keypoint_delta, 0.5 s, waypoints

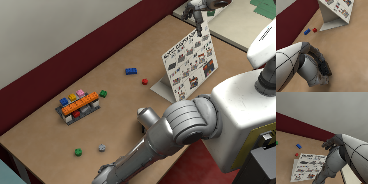R 278 805 1130, 0 100 0, -37 0 93, 104, tips 9 -10 133, 25 112 135, 7 113 135, -11 113 131. L 122 1284 954, 0 100 0, 9 0 -100, 46, tips 13 -19 134, 26 -80 136, 7 -81 135, -10 -44 71. Base. Camera 1306, 5 74 67, 100 -7 0

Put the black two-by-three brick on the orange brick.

R500500500 L501500500496500518499500481t504457486i498521495m499520493r500500496 B500500500
